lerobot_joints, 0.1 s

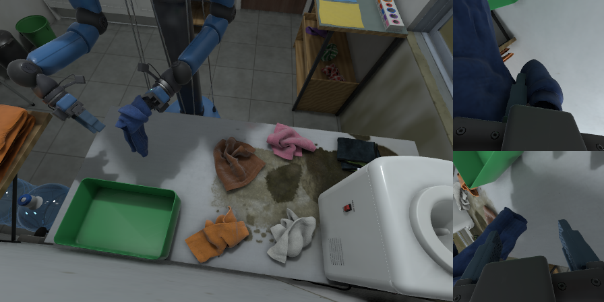R joints 6 1 101 41 -90 19, 494 -114 935, 23 63 -74, -26 -69 -67, 80. L joints -18 -20 109 71 -11 67, 492 42 1013, 88 -47 -8, 40 64 66, 10. Torso joints 765. Base. Camera 824 367 1540, -45 -5 -89, -14 99 2
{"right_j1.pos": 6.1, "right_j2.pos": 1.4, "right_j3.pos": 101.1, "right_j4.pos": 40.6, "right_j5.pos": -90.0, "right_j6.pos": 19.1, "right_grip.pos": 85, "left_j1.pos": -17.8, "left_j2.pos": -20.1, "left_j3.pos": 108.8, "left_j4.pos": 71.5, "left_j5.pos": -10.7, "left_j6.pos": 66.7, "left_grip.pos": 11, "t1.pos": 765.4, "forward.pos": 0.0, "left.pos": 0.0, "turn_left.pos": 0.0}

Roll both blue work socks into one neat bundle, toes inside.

{"right_j1.pos": 6.1, "right_j2.pos": 1.4, "right_j3.pos": 101.1, "right_j4.pos": 40.6, "right_j5.pos": -90.0, "right_j6.pos": 19.1, "right_grip.pos": 85, "left_j1.pos": -17.7, "left_j2.pos": -20.7, "left_j3.pos": 110.5, "left_j4.pos": 67.0, "left_j5.pos": -10.4, "left_j6.pos": 61.6, "left_grip.pos": 6, "t1.pos": 765.4, "forward.pos": -0.1, "left.pos": 0.2, "turn_left.pos": 0.0}
